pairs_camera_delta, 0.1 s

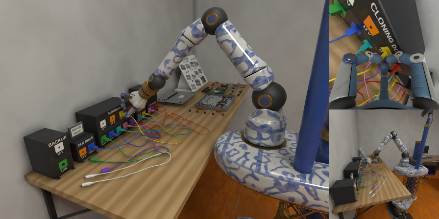R -192 13 1079, -64 54 55, 8 -66 75, 12, tips 0 -15 132, 12 7 131, -12 7 131. Base. Camera 494, -4 -94 -34

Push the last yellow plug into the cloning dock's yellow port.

position x=+6 y=+1 z=-3 rotation rx=-0.4 ry=+0.3 rz=-0.7 grip=+7 thumb thumb_x=+0 thumb_y=-3 thumb_z=+1 index index_x=+3 index_y=+2 index_z=+1 middle middle_x=-4 middle_y=+2 middle_z=+2 | base forward=+0 left=+0 turn_left=+0.0
